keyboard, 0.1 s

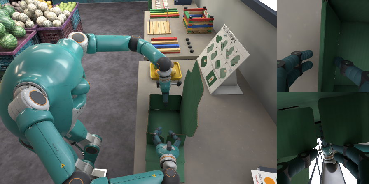R 95 700 579, 7 15 99, -99 -13 9, 27, tips 0 -18 142, 12 25 146, -12 28 147. L 121 745 830, 8 100 -4, -10 -3 -99, 39, tips 0 29 145, 12 -27 146, -12 -27 146. Base. Camera 790, -2 63 78, 100 4 0

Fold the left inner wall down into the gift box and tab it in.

R> z12 L> a1 x16
